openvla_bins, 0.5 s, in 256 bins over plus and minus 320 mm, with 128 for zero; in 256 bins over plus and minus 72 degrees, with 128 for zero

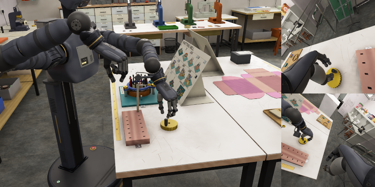R -81 -52 871, 3 91 41, 100 -3 -2, 4, tips 15 33 125, 16 61 125, 6 43 74, -10 40 66, -21 39 59. L 113 87 1112, 3 91 42, -64 -31 70, 28, tips 15 -25 124, 23 -68 125, 6 -69 125, -10 -40 67, -21 -39 60. Base. Camera 629, -3 -91 -41

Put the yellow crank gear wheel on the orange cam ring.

128 128 128 128 128 128 11 128 128 128 128 128 128 128 128 128 128 128 128 128 128 128 129 130 129 128 127 127 75 128 128 128 128 128 128 128 128 128 128 128 128 128 128 128 128 128 128
